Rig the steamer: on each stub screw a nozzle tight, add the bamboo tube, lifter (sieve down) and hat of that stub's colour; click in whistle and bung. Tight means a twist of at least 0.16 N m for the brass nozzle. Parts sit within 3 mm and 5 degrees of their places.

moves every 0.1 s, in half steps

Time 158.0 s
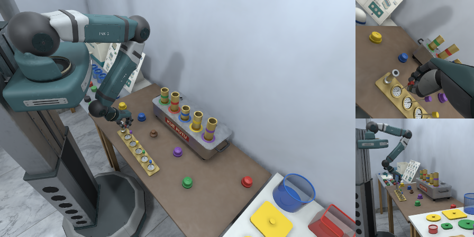C546 R442696421500600500569500572004t515537624i524558626m506553624e466578440

R502482500t502509498m500497499
R503466503i499493497
R512450511t502509497
R520438521i498492497
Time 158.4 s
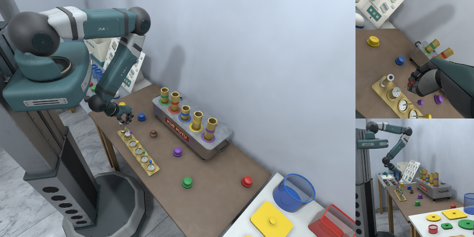C546 R444688423501600500569500572002t515538624i525558625m506552624e467570441

R529436527500502500500t502509497
R536436530
R544438532500504500500t502510497
R551438531500506500500i498491497
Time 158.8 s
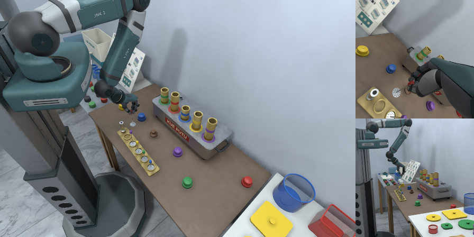C546 R453674429500600500571500570002t515538624i524558625m506552624e468549440

R556438533500508500500
R565438532500508500500
R571434530500510500500
R574430526500510500500t502511497
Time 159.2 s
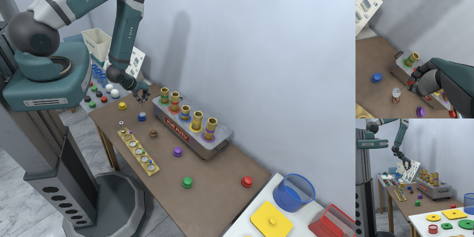C546 R467661436500600500576500565002t515538624i524558626m506552624e466526432

R579428525500510500500
R580428527500510498500t503511496i498490496
R582428530500508498500
R583430532500506500500
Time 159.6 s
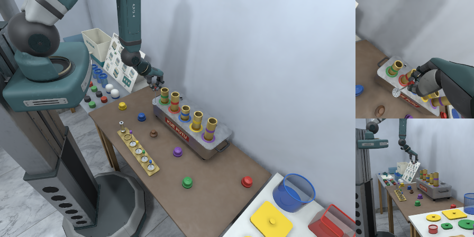C546 R484645442500600500580500561002t515538624i524558625m506552624e460506420

R584434536500506500500
R584440538500506500500
R584458538
R578478537500504498500
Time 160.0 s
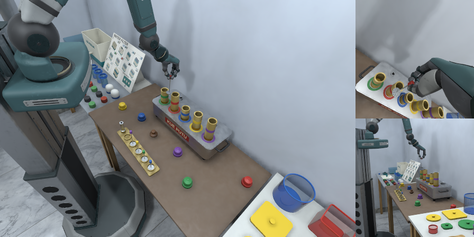C546 R501634451500600500582500558002t515538624i524558625m506552624e455499414

R554508526
R526526512
R508522502
hold
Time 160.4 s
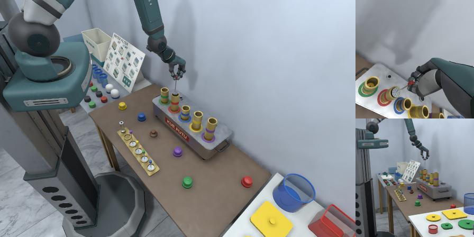C546 R507638453500600500582500557002t515538624i524558625m506552624e459503416

hold
R500500500
hold
R503502503i497489496m500499500
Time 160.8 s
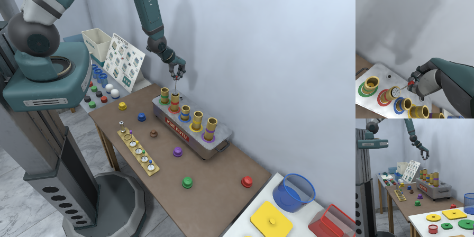C546 R507638453501600500582499557002t515538624i524558625m506552624e459503416

R505504503500500502500
R505506503
R502510502500500500500
R500516500
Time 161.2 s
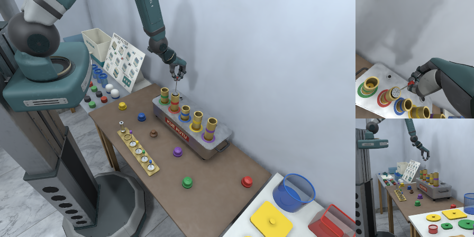C546 R508639454500600500582500557002t515538624i524558625m506552624e460505417

R498526498
R498548498
R498568498
R498578498
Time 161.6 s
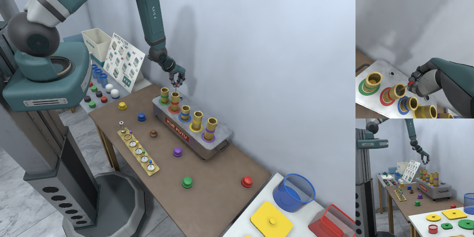C546 R507651454500600500582500557002t515538624i524558625m506552624e465512420

R497576495
R497556495
R498532498
R498514500
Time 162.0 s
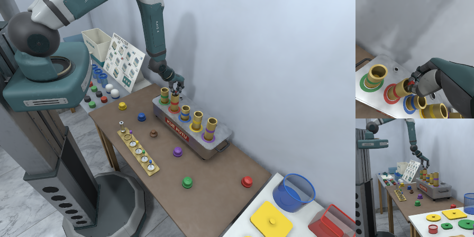C546 R507662453500600500582500557002t515538624i524558625m506552624e470523423

hold
Rt504512496m500501500
hold
R500504498t503509497i498492497
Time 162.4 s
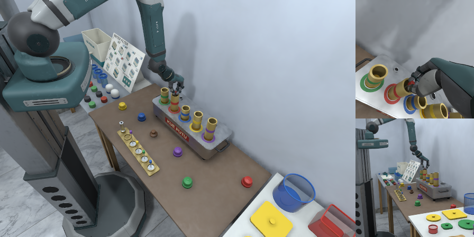C546 R507662453500600500582500557002t515538624i524558625m506552624e470523424

R500502498t501503499i499497499m500500501
Rt500499500i500501500m500501500
R500500500t500497500i500503500m500503500
R500496500t500495500i500505500m500506500
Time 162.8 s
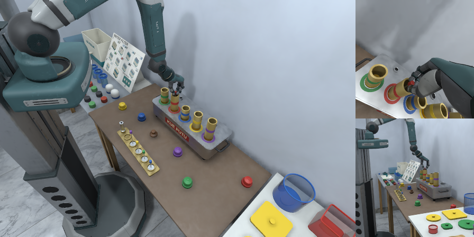C546 R507662453500600500582500557007t514535624i524561625m506553624e470523423

R500482500t500491500i500508500m500514501
R497466495t501494500i500505500
R485454483500502500500i500502500m501507501
R473456465500504500500
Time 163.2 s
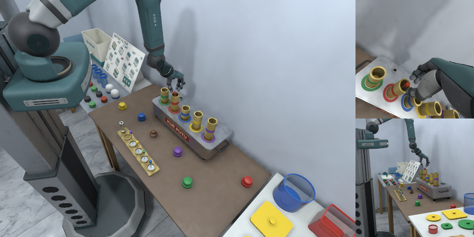C546 R505654451500600500583500556022t515529624i524566625m506566625e468517421

R456488446500506500500i500499500
R443524431500506500500
R440548426500508500500
R442556428500508502500
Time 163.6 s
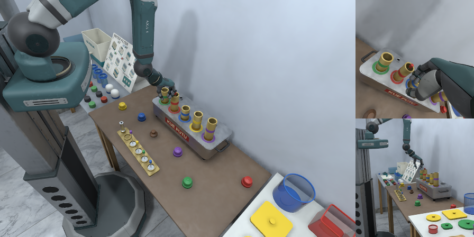C546 R493659436500600500586500552022t515529624i524565625m507565625e470517419

R442558428500508502500
R442556426500510500500
R442556428500510500500
R442556428500512500500
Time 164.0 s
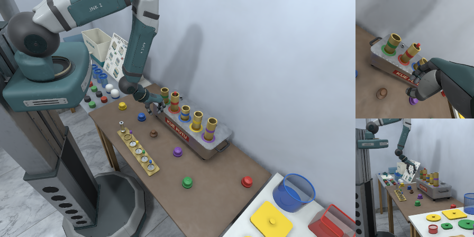C546 R480672421500600500589500545022t515529624i524565625m507565625e479532417

R443554431500514500500
R447552433500514500500
R452548439498514500500
R453548441498514500500
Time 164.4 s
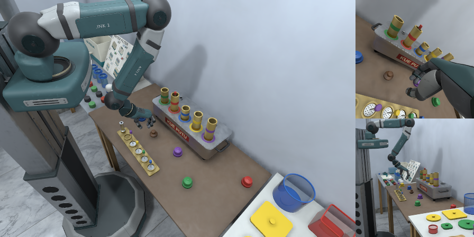C546 R469682408500600500593500536022t515529624i524565625m507565625e487552412

R456548446500516500500
R461546451500516500500
R473540464500512500500
R483534476500508500500
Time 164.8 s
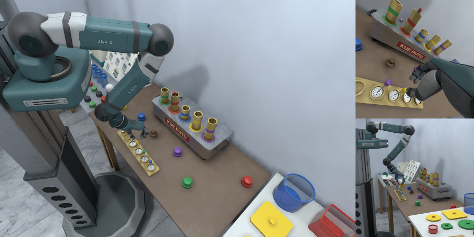C546 R462692399500600500597500526022t515529624i524565625m507565625e489570403

R490520488
hold
hold
R502516500t500503501i500495500m500495500
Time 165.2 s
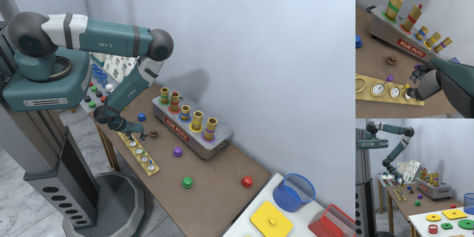C546 R461693398500600500597500525022t515529624i524565625m507565625e489573401

R500532500
R500530500t500504500i500495500m500495500
R500518500t500506500i500494500m500495500
R500510500i500495500m500495500
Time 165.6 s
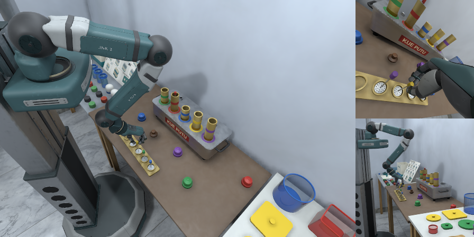C546 R461699398500600500597500525012t515533625i524559626m507560625e489578401

Rt500505500i500494500m500495500
Rt500500499i500499500m500494500
Rm500497500
Rt500507498i499496498m499498498
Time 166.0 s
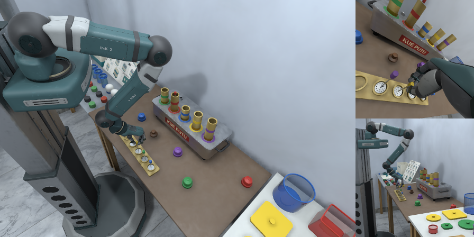C546 R461700398500600500597500525007t515533624i524557626m507554626e488579401

Rt501513497i499494498m499498498
hold
Rm500497498
R500496500t501509497i498493497
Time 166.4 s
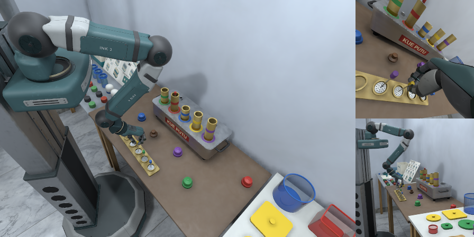C546 R461700398500600500597500525004t515537624i524557626m506555625e488579401

R500482500
R502464500
R512448503
R525438505
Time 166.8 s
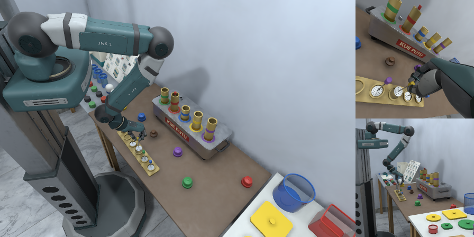C546 R463691399500600500597500525004t515536624i524556625m506555624e490572402

R541436511
R552440515500498502500
R561444519
R571446521
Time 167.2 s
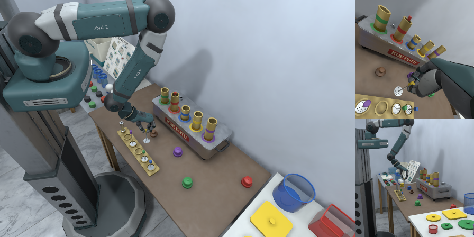C546 R474678402500600500597501526004t515536624i524556625m506555624e489551402

R577444523
R582440526
R584438526500498500500
R586438527
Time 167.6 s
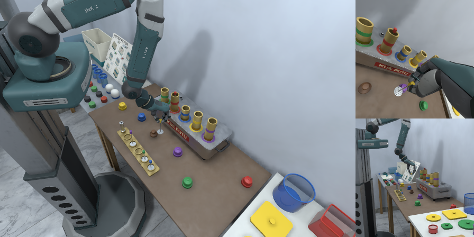C546 R490667407499600500596501526004t515536624i524556625m506555624e484528401

R588438527
R590436528
R590436528
R588436527500500498500
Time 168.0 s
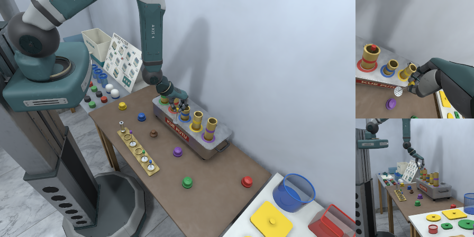C546 R512652413499600500596501527004t515536624i524556625m506555625e475513399

R588436527
R588440527
R588456527
R583476524
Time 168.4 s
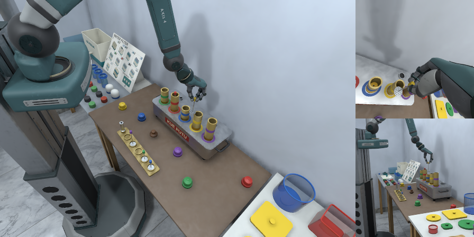C546 R530641419500600500596500527004t515536624i524556625m506555625e471507398

R558504516
R527524508t503510497m500497499
R508522502t503509497
hold
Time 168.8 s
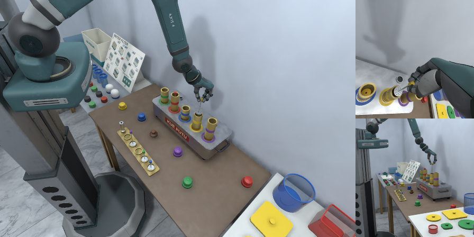C546 R536644421500600500596500527004t515536624i524556625m506555625e474511399

R498502500
hold
hold
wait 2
R498500502500498500500t502510497i498492498
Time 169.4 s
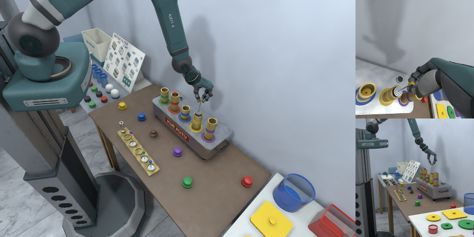C546 R536644421500600500596500527004t515536624i524556625m506554625e474511399

hold
R500500500500500500500t502511497
hold
hold
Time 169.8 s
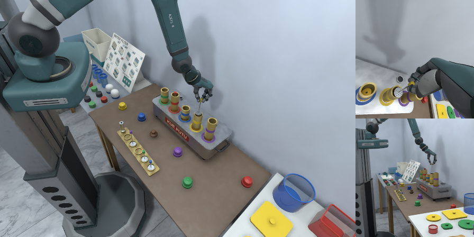C546 R536644421500600500596500527004t515537624i524556626m506555625e474511399

R503500505
R507504508500498500500
R505506507
R502508502
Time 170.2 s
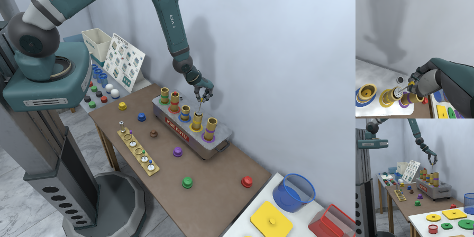C546 R537645422500600500596500528004t515537624i524556626m506555625e475512400

R500514500
R498526498
R498544498
R499556496
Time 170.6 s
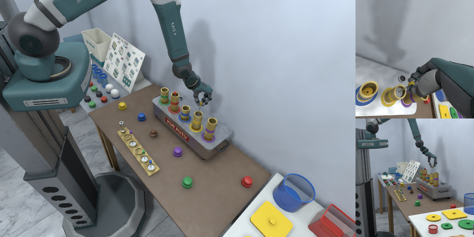C546 R537653422500600500596500528004t515537624i524556626m506555625e478517401

R497564495
R497562495500502500500
R497548495
R497530497
